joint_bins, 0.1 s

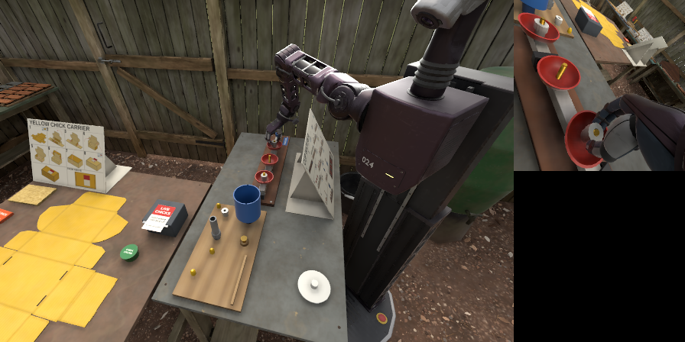R joints 13 102 -126 85 86 53 25, 19 -583 105, -9 0 -100, 94 -32 -9, 20, tips 12 24 104, 20 56 105, 6 55 105, -9 36 47, -18 35 43. Torso joints 731. Base. Camera 603 221 758, -39 -65 -65, -85 53 -3

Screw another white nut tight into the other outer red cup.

128 127 127 127 129 129 128 15 128 128 128 128 128 128 128 128 128 128 128 128 128 128 128 128 128 128 128
